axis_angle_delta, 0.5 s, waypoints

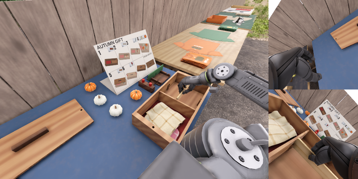R 268 -525 76, 11 2 -99, 96 26 11, 0, tips 14 35 104, 18 48 105, 3 47 104, -11 45 102, -23 44 92. L 281 457 192, 0 0 -100, -92 -40 0, 44, tips 13 -11 105, 17 -67 105, 3 -68 105, -11 -68 102, -24 -70 92. Base. Head -40 43. Camera 113 -54 487, 56 -47 -68, -64 -76 0

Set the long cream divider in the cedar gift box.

right position: 0.0 0.1 -1.5; rotation: -0.62 -0.01 0.79 0.1; thumb: 0.1 1.6 -0.7; index: -0.1 -1.1 -0.4; middle: 0.0 -0.2 -0.1; ring: 0.1 -0.2 -0.1; little: 0.0 0.0 0.0
left position: 0.1 0.1 -0.1; rotation: -0.81 0.58 0.05 0.1; gripper: 4.4; thumb: 0.0 0.0 0.0; index: 0.0 0.0 0.0; middle: 0.0 0.0 0.0; ring: 0.0 0.0 0.0; little: 0.0 0.0 0.0
base: 0.0 0.0 0.0
